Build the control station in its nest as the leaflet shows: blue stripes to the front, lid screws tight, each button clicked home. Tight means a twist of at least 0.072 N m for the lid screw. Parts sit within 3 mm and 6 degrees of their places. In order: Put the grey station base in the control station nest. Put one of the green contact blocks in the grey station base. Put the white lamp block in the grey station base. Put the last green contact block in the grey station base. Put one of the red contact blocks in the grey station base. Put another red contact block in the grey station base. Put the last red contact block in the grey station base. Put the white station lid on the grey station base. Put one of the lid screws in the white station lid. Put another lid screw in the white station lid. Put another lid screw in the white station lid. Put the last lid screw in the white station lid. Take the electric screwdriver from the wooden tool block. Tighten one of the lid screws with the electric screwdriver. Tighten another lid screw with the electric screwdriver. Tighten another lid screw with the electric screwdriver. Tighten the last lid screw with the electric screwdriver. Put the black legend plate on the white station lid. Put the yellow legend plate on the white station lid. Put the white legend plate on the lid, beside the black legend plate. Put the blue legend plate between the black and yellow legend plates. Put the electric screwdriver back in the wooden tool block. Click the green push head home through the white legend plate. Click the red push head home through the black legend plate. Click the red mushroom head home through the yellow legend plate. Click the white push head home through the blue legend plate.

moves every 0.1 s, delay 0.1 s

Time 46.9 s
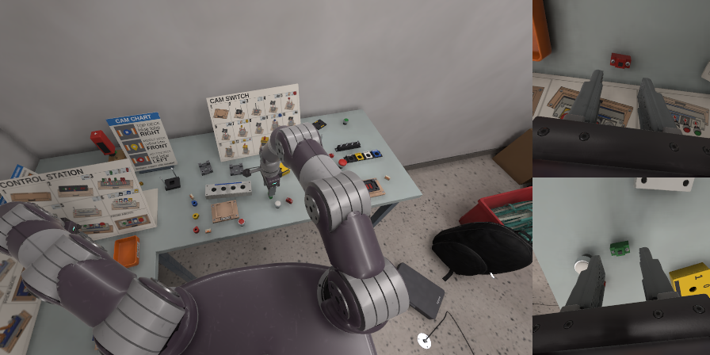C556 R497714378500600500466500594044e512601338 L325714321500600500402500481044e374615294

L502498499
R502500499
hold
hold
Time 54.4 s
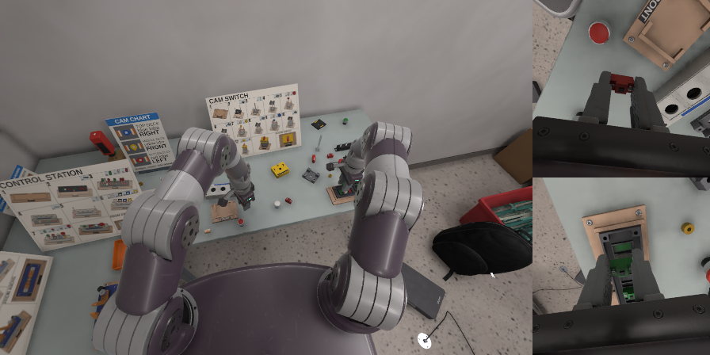C556 R574713380500600499479501598027e560601338 L471712358500600500440500580027e462593326

hold
hold
R499499499
hold
R498504499501500500500
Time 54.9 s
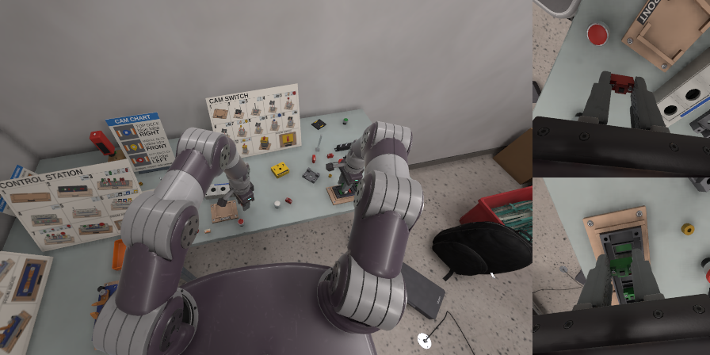C556 R574712380500600499479501598027e560600338 L471712358500600500440500580027e462593326

R497512500501499500500
R497518500501499500500
R498517500
R499513499
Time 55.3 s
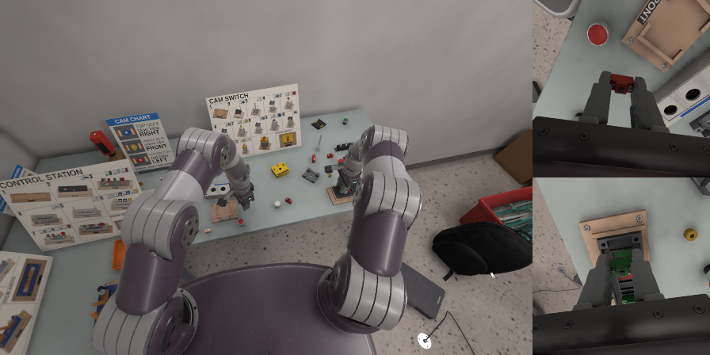C556 R573717380500600500478500598027e560605339 L471712358500600500440500580027e462593326

R499509499
R499505499
hold
hold
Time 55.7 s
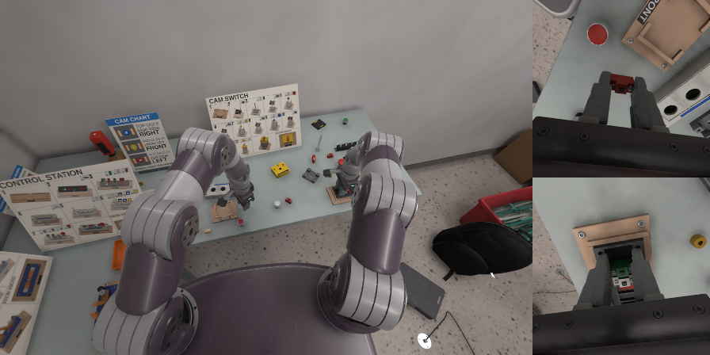C556 R573722380500600500478500598027e560609339 L471712358500600500440500580027e461593326

R499499498500500500510
R499499499500500500506
hold
hold
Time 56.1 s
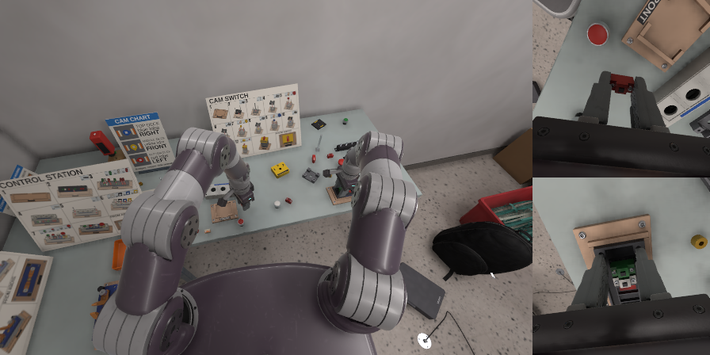C556 R573722380500600500478500598033e560609339 L471712358500600500440500580027e462593326

R499496498
R499491498
R499485499
R499480499
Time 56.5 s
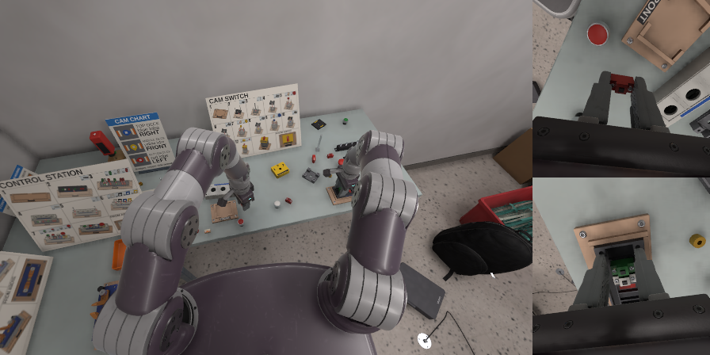C556 R573721380500600500478500598033e560607339 L471712358500600500440500580027e461593326

R490479497500497500511
R474481495500490500500
R459484493500484500500
R451486492499481500500
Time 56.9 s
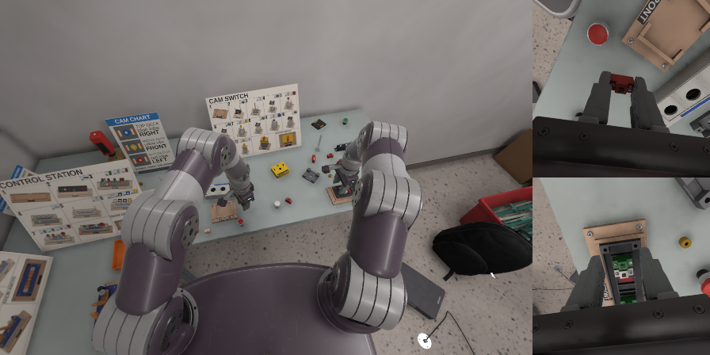C556 R568713379500600501472499596044e556599338 L471712358500600500440500580027e461593326

R448490491499480500500
R447495491500479500500
R446501490500479500500
R446505490499479501500
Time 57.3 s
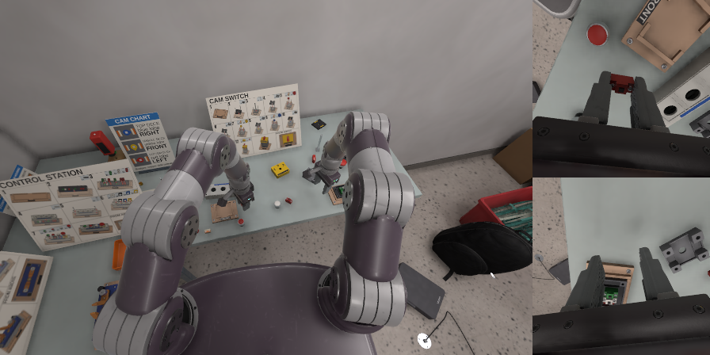C556 R548709376501600501445500584044e543592338 L471712358500600500440500580027e462593326

R448508491499480501500
R452510492500481501500
R460509493500484501500
R471506494500489501500
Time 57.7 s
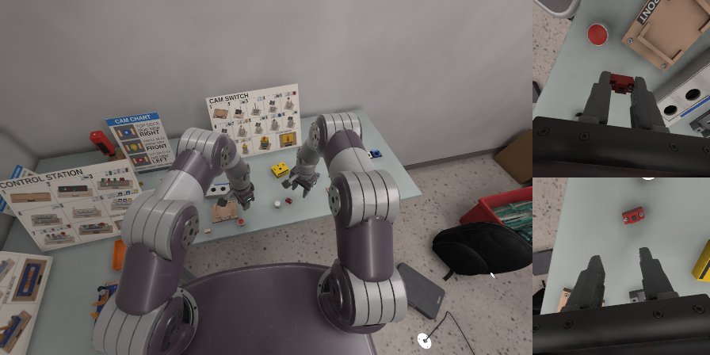C556 R526712373500600500423500564044e529594338 L471712358500600500440500580027e462593326

R483504496500494501500
R493502498500497500500
hold
hold
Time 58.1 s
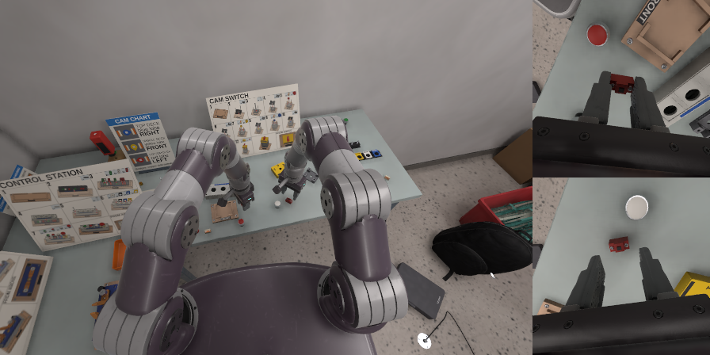C556 R518715371500600500417500555044e524596338 L471712358500600500440500580027e462593326

hold
R499507497
R499515495
R499518495500500501500
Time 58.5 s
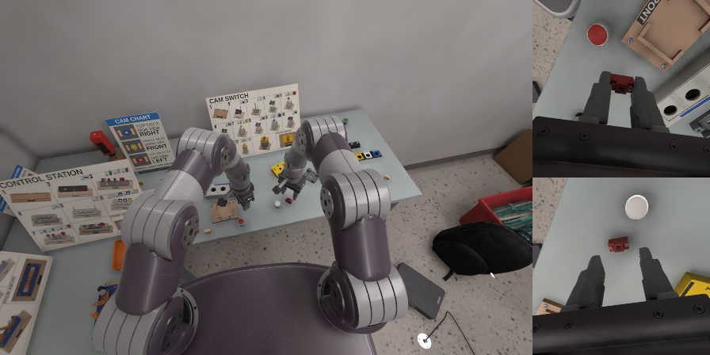C556 R518716371500600500417500555044e523596338 L471712358500600500440500580027e462593326

R500517497
R500515498
R500512499
R499506499
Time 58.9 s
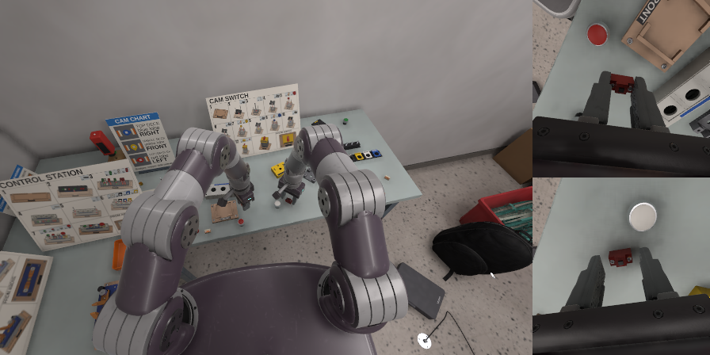C556 R518724370499600499417500555044e523603339 L471712358500600500440500580027e462593326

hold
hold
R500499499501500500460
R500499499501500500460
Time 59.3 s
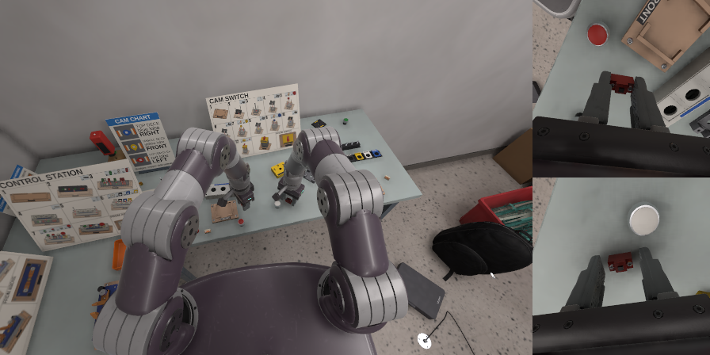C556 R518725370499600500417500555044e523605340 L471712358500600500440500580027e462593326

R500499499500500500473
hold
hold
hold
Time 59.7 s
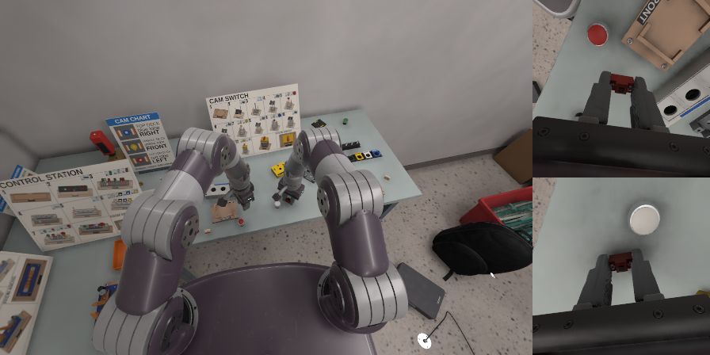C556 R518725370499600500417499555027e523605340 L471712358500600500440500580027e462593326

R500495499
R500490499
R500484499
R501478499 L502499499
R512474499 L511497500
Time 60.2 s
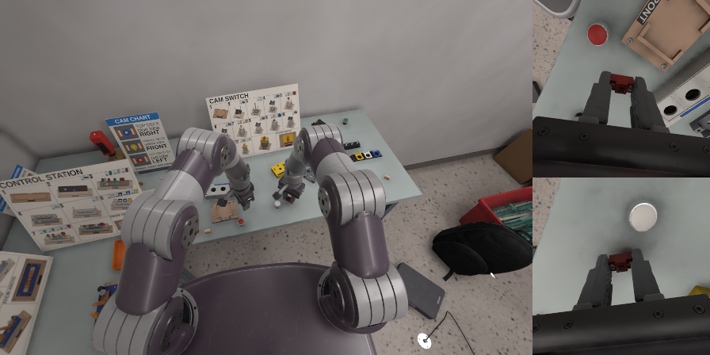C556 R518722370499600500417499555027e524601339 L471712358500600500440500580027e462593326

R522474501 L521496501
R524481502 L524498502
R520488502 L520501502
R511495500 L511502501
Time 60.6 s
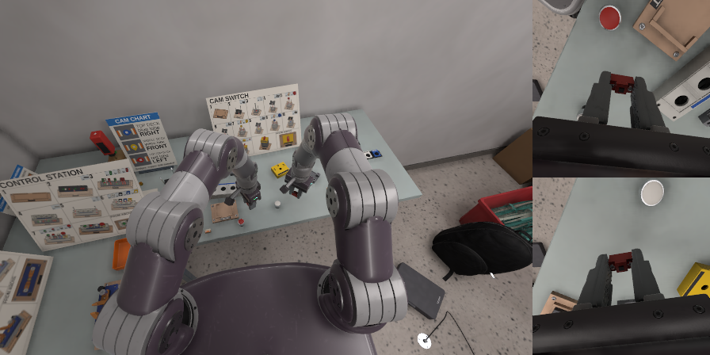C556 R525712371499600500417499555027e529593338 L478711359500600500440500580027e466594325

R503498500500500499500
R499499499
L498499498
hold
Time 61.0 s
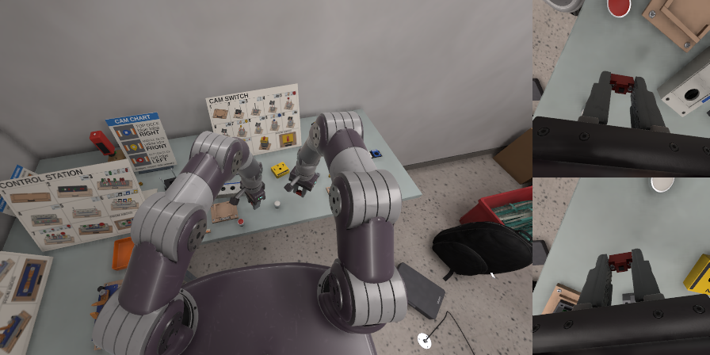C556 R528711371500600500417500555027e530592337 L481712360500600500440500580027e468595325

hold
B501498498
B505492493
B509482486
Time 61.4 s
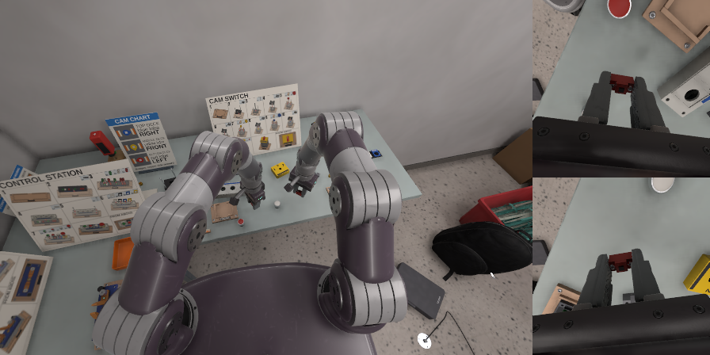C556 R528711372500600500417500555027e531592338 L481712360500600500440500580027e468595325

B514472479
B519464473
B523456466
B525450461
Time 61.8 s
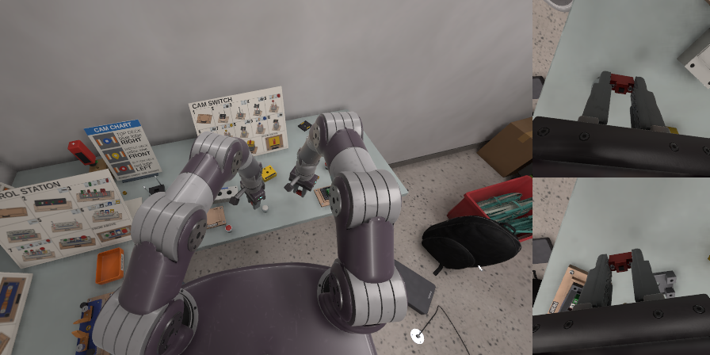C556 R529711372500600500417500555027e532592339 L482712360500600500440500580027e469595326

B527445457
B529441455
B530439453
R501499499 B530439452
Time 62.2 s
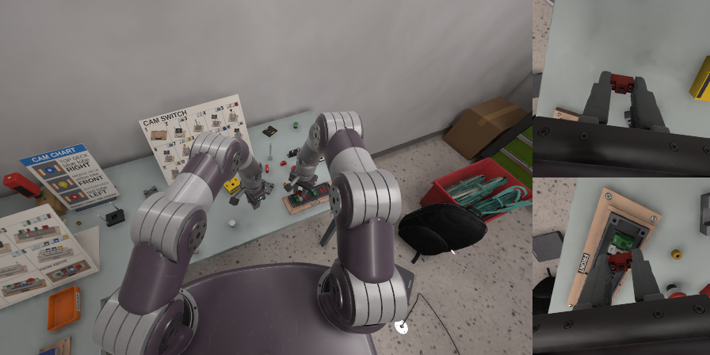C556 R528711371500600500417500555027e531592337 L481712360500600500440500580027e469595325

B530440453
B528443456
B526447460
B523453464
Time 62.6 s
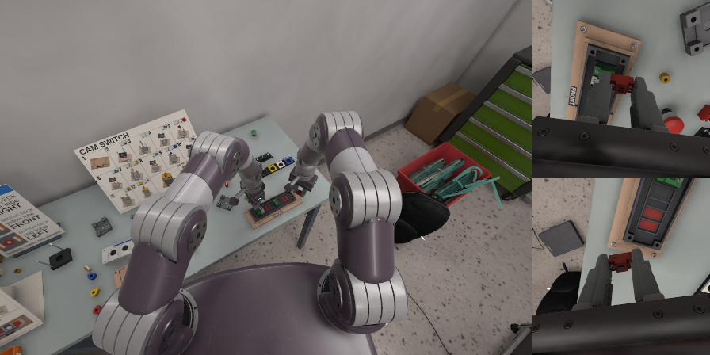C556 R527711371499600500417500555027e530591336 L480712359500600500440500580027e467595324

B520461470
B516470476
B511479483
B506488490
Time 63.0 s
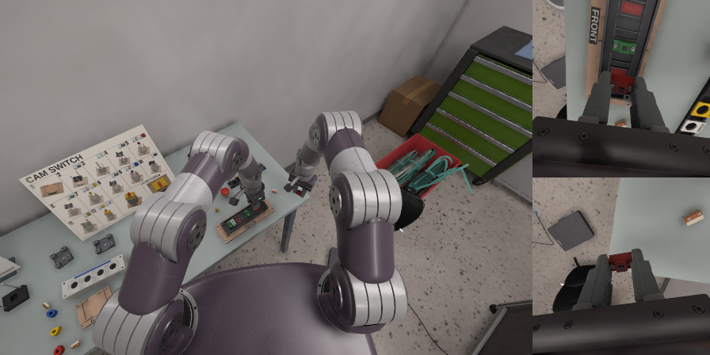C556 R527711371499600500417499555027e529591336 L480712359499600500440500580027e466595324

hold
hold
hold
hold
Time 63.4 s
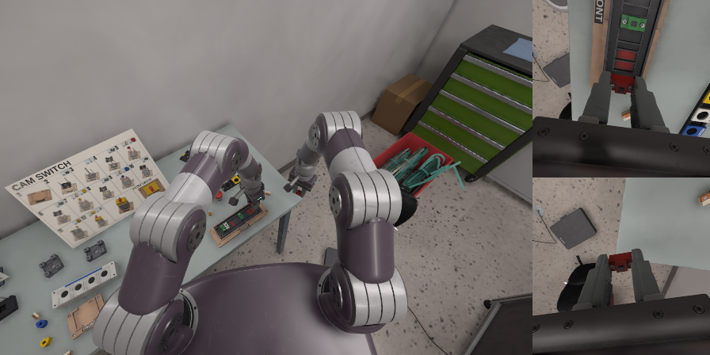C556 R527711371500600500417500555027e530591337 L480712359500600500440500580027e467595325

hold
hold
hold
hold
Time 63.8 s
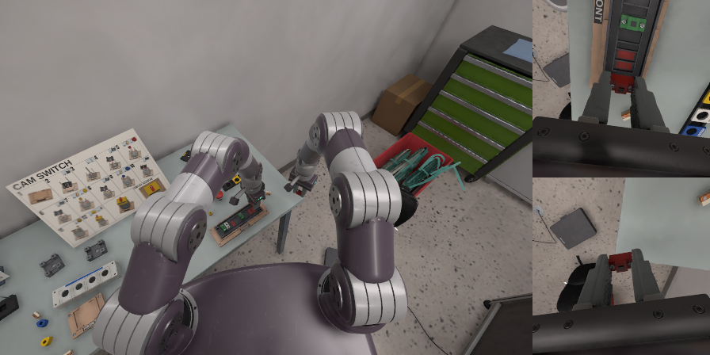C556 R528711371500600500417500555027e530592337 L481712360500600500440500580027e468595325

L497499498
L497499498500499500500
L498499499
hold
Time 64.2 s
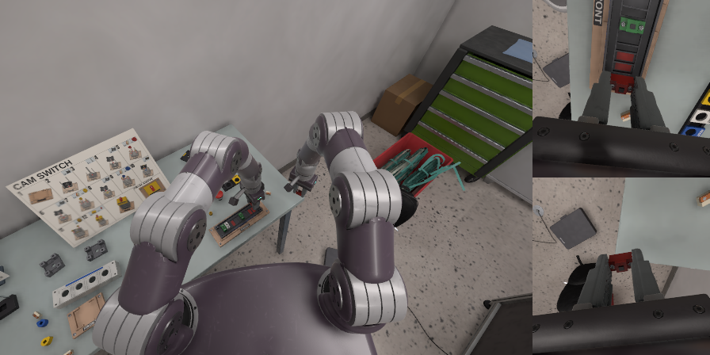C556 R528711371500600500417500555027e531592338 L480712359500600500440500580027e468595325

hold
hold
L498508499
L497516499
L498518499
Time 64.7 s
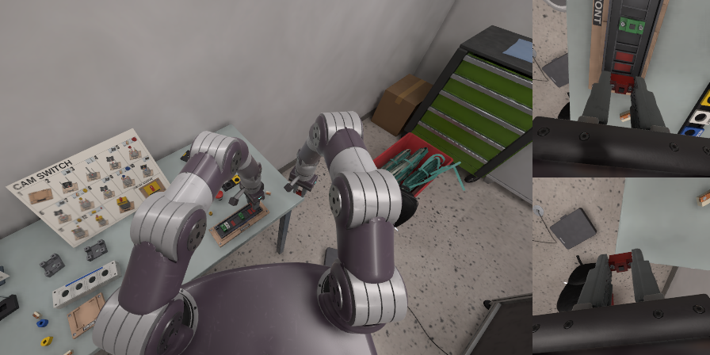C556 R528711371500600500417500555027e530592338 L480713360500600500440500580027e468596326

L499515499
L499511499
L499507498
L500503498
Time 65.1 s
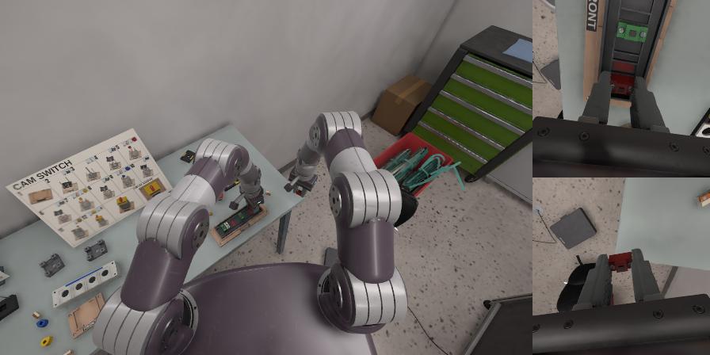C556 R528711371500600500417500555027e530592337 L479720359500600500440500580027e468602327

hold
hold
L499499499
L499499499500500500510
L499499499500500500506
